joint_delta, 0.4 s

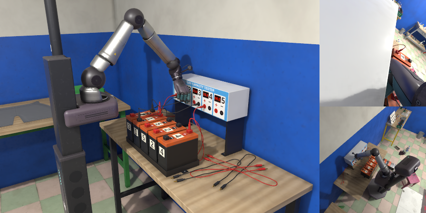R joints 3 40 8 94 139 -54 -54, 559 -58 1045, 8 17 -98, -9 -98 -18, 0, tips 17 36 105, 19 56 107, 7 45 63, -10 43 56, -22 42 50. Torso joints 829. Base. Camera -305 -1214 1502, 49 81 -32, 85 -52 -2

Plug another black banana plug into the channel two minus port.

R502541508421529442492500t503522486i506478483m500500500r500500500l501500500 B500500500
